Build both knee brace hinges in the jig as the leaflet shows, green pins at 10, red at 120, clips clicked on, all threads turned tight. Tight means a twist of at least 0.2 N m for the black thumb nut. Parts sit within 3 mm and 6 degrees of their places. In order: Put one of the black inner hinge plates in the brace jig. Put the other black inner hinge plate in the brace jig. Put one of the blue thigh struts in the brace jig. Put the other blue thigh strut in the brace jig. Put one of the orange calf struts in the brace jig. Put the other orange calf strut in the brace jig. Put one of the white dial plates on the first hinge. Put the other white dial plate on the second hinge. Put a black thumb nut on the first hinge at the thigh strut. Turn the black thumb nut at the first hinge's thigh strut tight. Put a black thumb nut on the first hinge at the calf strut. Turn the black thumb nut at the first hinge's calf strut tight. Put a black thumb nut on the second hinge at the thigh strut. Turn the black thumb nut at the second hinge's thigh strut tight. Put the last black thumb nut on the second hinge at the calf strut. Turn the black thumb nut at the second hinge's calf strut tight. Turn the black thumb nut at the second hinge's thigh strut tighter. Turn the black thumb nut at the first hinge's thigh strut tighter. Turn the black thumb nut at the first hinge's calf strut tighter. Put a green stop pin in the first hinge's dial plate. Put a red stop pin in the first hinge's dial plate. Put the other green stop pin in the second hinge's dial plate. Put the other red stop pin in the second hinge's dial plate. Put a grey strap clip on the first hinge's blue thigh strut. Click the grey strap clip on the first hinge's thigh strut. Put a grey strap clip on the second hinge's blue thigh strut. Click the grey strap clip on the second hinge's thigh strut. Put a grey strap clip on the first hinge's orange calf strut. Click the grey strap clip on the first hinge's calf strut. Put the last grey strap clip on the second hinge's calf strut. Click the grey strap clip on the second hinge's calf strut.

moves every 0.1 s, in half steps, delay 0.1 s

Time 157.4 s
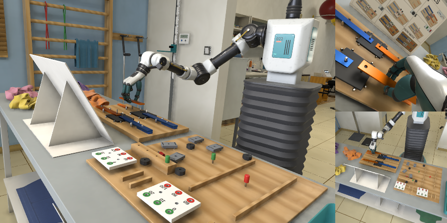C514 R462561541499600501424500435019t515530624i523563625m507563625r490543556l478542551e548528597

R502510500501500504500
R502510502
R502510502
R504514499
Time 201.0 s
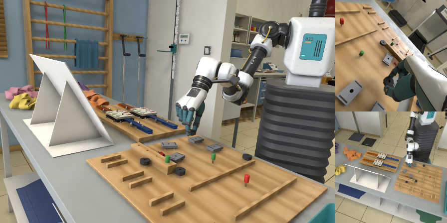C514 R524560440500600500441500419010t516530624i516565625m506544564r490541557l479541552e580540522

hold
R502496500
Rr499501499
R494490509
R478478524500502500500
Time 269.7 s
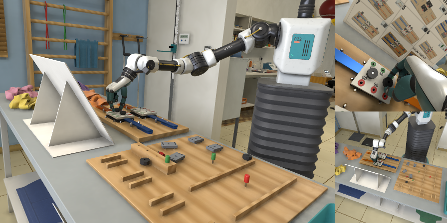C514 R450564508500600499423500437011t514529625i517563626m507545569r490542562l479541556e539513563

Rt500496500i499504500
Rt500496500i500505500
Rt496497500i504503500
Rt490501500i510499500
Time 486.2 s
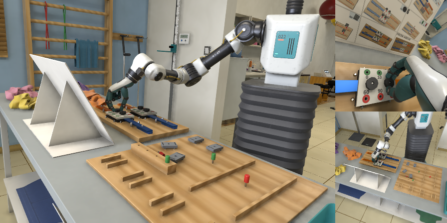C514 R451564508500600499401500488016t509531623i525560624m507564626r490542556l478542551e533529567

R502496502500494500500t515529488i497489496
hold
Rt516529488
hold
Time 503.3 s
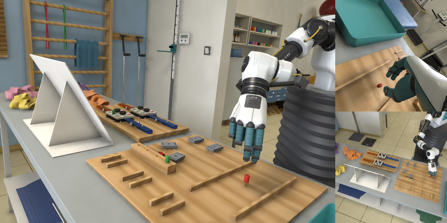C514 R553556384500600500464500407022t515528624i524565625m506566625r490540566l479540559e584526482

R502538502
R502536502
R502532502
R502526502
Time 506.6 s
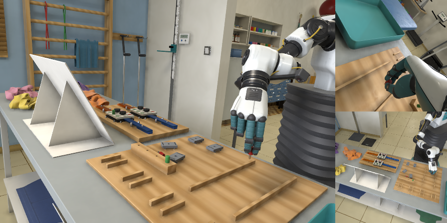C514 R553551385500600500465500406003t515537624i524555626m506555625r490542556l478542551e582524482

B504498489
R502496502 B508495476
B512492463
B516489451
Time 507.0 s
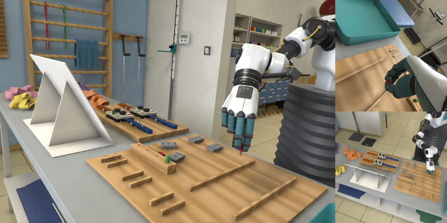C514 R546551389500600500460500408003t515537624i524555626m506555625r490543556l478542551e580525484

B520487441
B522485433
B524484426
B525483423
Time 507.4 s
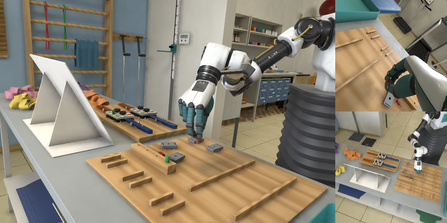C514 R520551408500600500445500416003t515537624i524555626m506555625r490543556l478542551e572524495

B526482420
B526482419
B525483422
B523484427
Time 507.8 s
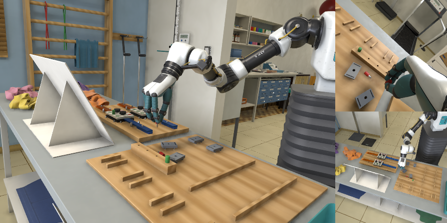C514 R493552439501600500427500431003t515537624i524555626m506555625r490543556l478542551e563524511

B521485435
B518488444
B515490453
B511493466
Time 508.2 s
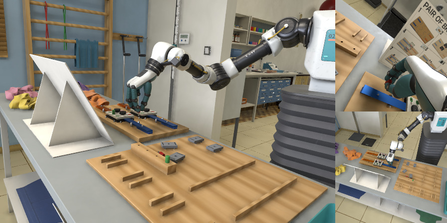C514 R477552467501600500416500445003t515537624i524555626m506555625r490543556l478542551e559524527

B507496479
hold
hold
hold
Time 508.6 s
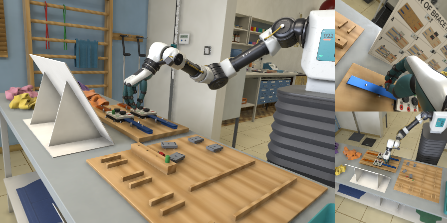C514 R474551476500600500414500450003t515537624i524555626m506555625r490543556l478542551e558524533

hold
hold
R496496511500508500500
R492496522500518500500
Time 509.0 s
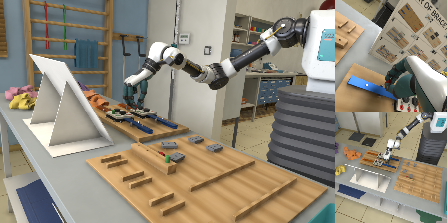C514 R474551476500600500413500450003t515537624i524555626m506555625r490543556l478542551e558524533

R486496535500530500500
R482496544500538500500
R478494549500540502500
R479496551500542502500
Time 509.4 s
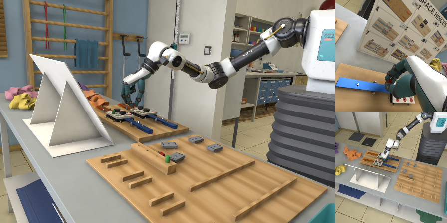C514 R470551483501600500405500469003t515537624i524555626m506555625r490543556l478542551e558524534

R479496551500542500500
R478496549500542500500
R478494549502542500500
R478496549502542502500
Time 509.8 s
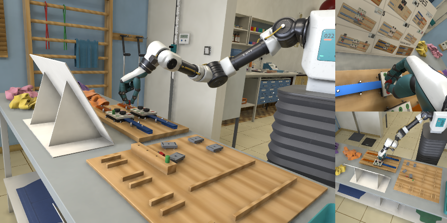C514 R465551493500600499400500498003t515537624i524555626m506555625r490543556l478542551e558523535

R478496549500542502500
R478498549500542500500
R478496549500542500500
R478496549502542500500
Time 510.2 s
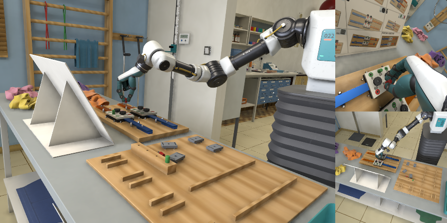C514 R460551504500600499405501530003t515537624i524555626m506555625r490543556l478542551e555522530

R478496549502542502500
R480498546502540502500
R484510537500532502500
R491522526500522500500
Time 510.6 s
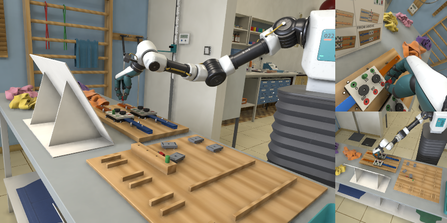C514 R455552512500600500415500552003t515537624i524555626m506555625r490543556l478542551e553520525

R497536515
R501538506
R504526501
hold
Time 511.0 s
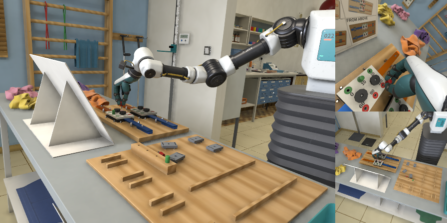C514 R454560515500600500419500558003t515537624i524555626m506555625r490543556l478542551e553521522

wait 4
R504494501
R504494501500502500500
Rt499509497
hold
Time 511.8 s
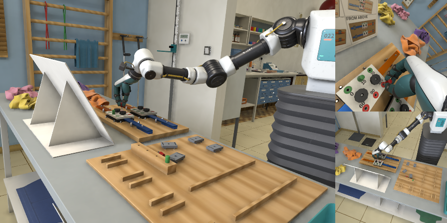C514 R454560515500600500419500559003t515537624i524555626m506555625r490543556l478542551e553521522

hold
R506498499502500502500
R508502499503500506500
R508504497503498508500
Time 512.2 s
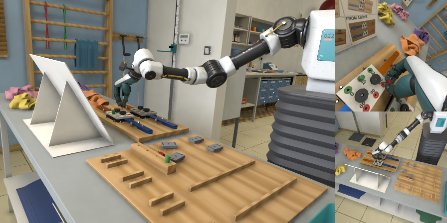C514 R455560515500600501419499559003t514537624i524554625m506555625r490543556l478542551e553521522

R506504499
R504506499502500502500
R504508499
R504508499
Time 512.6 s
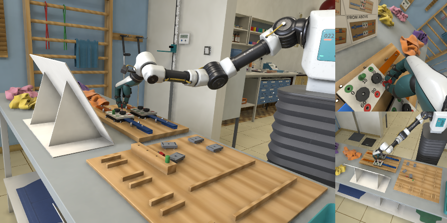C514 R455562515497600502419496558003t514537624i524554625m506555625r490543556l478542551e555523523

R504508501
R504506501
hold
hold
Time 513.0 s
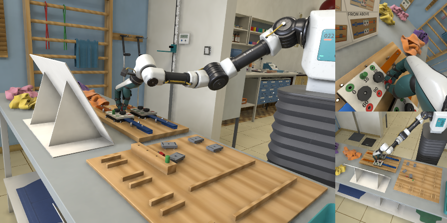C514 R455564514497600503419496558003t514537624i524554625m506555625r490543556l478542551e555524522

hold
Rt501505499i499496499m500497499
Rt500501500i500499500m500499500
Rt500498500i500502500m500502500
Rt500496500i500504500m500504500
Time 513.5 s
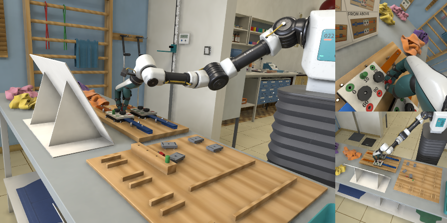C514 R455564514497600503419496558004t515536625i524555626m506556626r490543556l478542551e555524522

Rt500492500i500511500m500510500r500499502l500499501
Rt500492500i500510500m500509500r500499504l500498504
Rt500496500i500506500m500505500l501497504
Ri500501500r500499506l501499505
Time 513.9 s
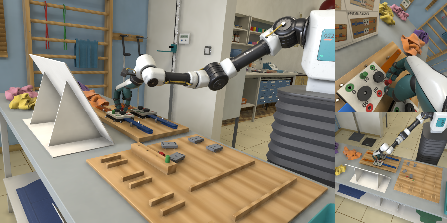C514 R455564515497600503419496558022t514528624i524565626m506565626r490541559l478540553e555524522

R502492500t501501500
R502488500r500499505l500500503
R504472497r500500502
R507448493r500500502l500500502
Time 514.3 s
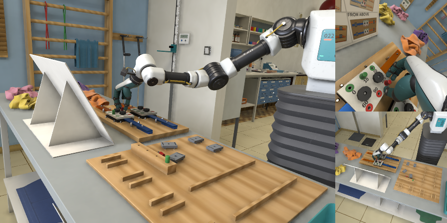C514 R455562514497600503419496558022t515529624i524565626m506565626r490540565l478539558e555523522

R515442473500496500500
R530462442498492500500l501500501
R541488415498488498500t500499500
R547496400500488498500
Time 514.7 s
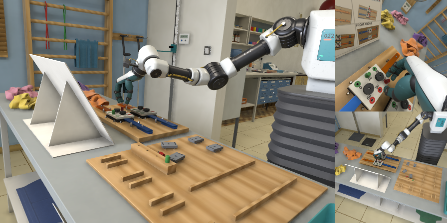C514 R458555507497600502417496556022t515529624i524565626m506565626r490540566l478539559e555523522

R548496394500486498500
R547496392500486498500
R548498396500486498500
R548496398500486500500
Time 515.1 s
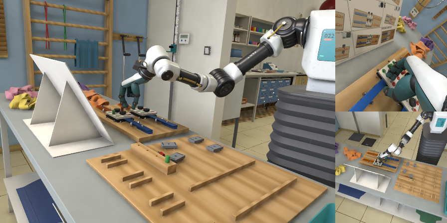C514 R467555486498600502412497548022t515528624i524565626m506565626r490540566l479539559e559529511

R548496396498486500500
R548496394498486498500
R548496394500486498500
R548496396500486498500
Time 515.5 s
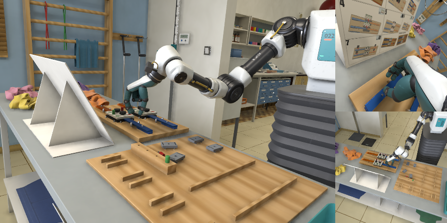C514 R476555465498600501408498539022t515528624i524565626m506565626r490540566l479539559e565533497

R550496395500486498500
R548496398498486500500
R548498396498486500500
R548498396500486500500
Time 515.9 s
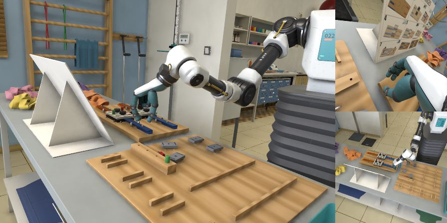C514 R485555444499600500405499530022t515528624i524565626m506565626r490540566l479539559e572533482

R548496394500486498500
R548496396500486498500
R548496396498486498500
R548496396498488500500
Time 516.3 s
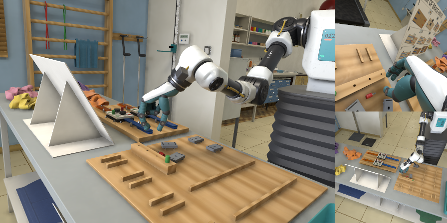C514 R496555420500600500402500519022t515528624i524565626m506565626r490540566l479539559e580528465

R546496398498488500500
R546496404500488500500
R537500422500490500500
R524508453500492500500
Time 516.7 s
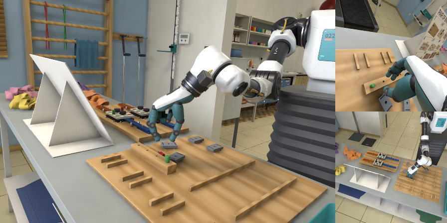C514 R503555403500600500401500512022t515528624i524565626m506565626r490540566l479539559e584522457

R511514482
R506508497
hold
hold
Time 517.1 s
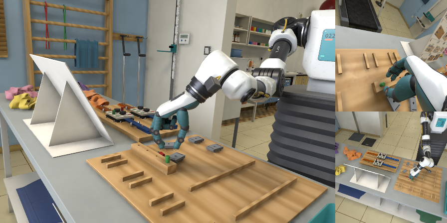C514 R505558399500600500400500510022t515528624i524565626m506565626r490540566l479539559e585520454

R502512500
R502528500
R500536502
R500532502
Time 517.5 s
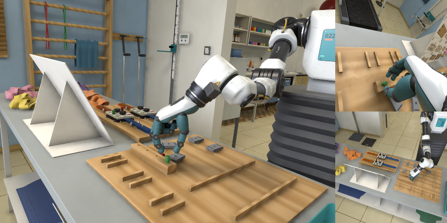C514 R505562399500600500400500510022t515528624i524565626m506565626r490540566l479539559e585520454

R502524502
R504518501
R504508501
hold
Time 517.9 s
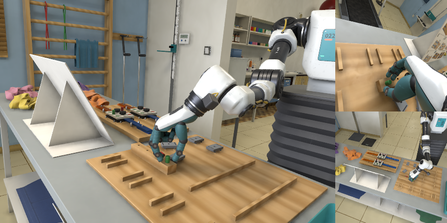C514 R505567399500600500400500510022t515528624i524565626m506565626r490540566l479539559e585521455

hold
Rt500505500i500494500m500494500
hold
Rt500505500i500493500m500494500
Rt500505500i500493500m500494500
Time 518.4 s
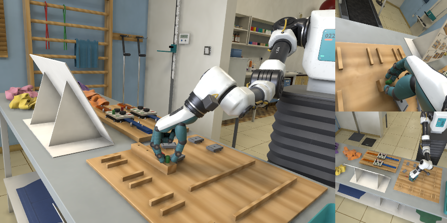C514 R505567399500600500400500510013t515532624i524560626m506560626r490540566l479539559e585521455

Rt500505500i500493500m500494500
Rt500505500i500493499m500494499
Rt500502499i499497499m500498499
Rt500507497i499497498m500497497r500500499l500500499
